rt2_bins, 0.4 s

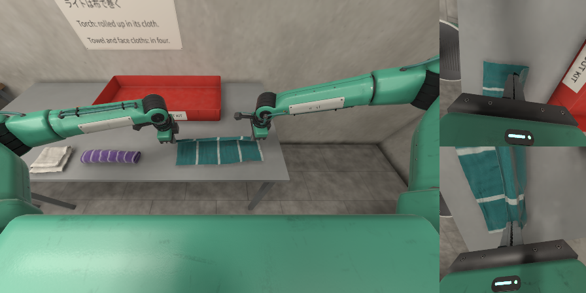R 550 -156 91, 13 2 -99, 99 6 13, 3. L 527 211 98, 13 1 -99, 99 7 13, 1. Base. Head 0 55. Camera 128 1 627, 57 0 -82, 0 -100 0

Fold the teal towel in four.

0 107 126 109 129 118 128 246 102 126 106 129 117 129 255 128 128 128 128 128
